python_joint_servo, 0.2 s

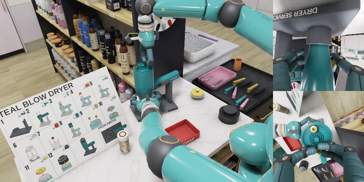R joints 93 65 -68 71 -85 97 -101, 559 -332 247, 1 0 -100, 61 -79 1, 5, tips 0 -12 129, 12 6 127, -12 13 130. L joints 90 -4 -101 42 -41 -9 51, 571 -313 85, 50 -80 -34, 85 53 1, 74, tips 0 46 145, 12 -45 146, -12 -46 147. Torso joints 478. Base. Camera 197 410 735, 40 -69 -60, -89 -45 -8
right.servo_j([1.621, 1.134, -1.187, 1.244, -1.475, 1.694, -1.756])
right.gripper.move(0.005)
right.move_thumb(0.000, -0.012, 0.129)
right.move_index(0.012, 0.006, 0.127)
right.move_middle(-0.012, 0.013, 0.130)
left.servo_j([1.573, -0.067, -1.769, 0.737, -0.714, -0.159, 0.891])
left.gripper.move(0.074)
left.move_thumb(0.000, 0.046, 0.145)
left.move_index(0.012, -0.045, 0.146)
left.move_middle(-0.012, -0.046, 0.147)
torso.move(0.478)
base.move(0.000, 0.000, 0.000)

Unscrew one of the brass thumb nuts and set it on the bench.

right.servo_j([1.616, 1.141, -1.178, 1.263, -1.475, 1.693, -2.224])
right.gripper.move(0.000)
right.move_thumb(0.000, -0.005, 0.124)
right.move_index(0.012, 0.004, 0.127)
right.move_middle(-0.012, 0.004, 0.126)
left.servo_j([1.571, -0.068, -1.768, 0.736, -0.715, -0.159, 0.891])
